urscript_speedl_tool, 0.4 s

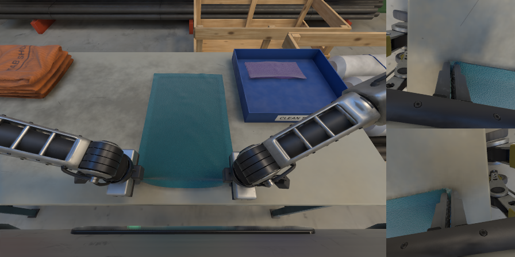R 122 504 131, 0 100 10, -2 10 -99, 4. L -175 504 138, 0 100 9, 2 -9 100, 4. Base. Head 0 57. Camera 1339, 0 84 54, 100 0 0

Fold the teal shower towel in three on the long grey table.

speedl(in_tool([0.002, -0.012, -0.065, -0.12, 0.00, -0.03]), a=5) # right
rq_move(252) # right
speedl(in_tool([-0.001, 0.001, -0.067, 0.10, -0.02, -0.03]), a=5) # left
rq_move(250) # left
set_base([0.000, 0.000, 0.000])
set_head([0.00, 0.00])
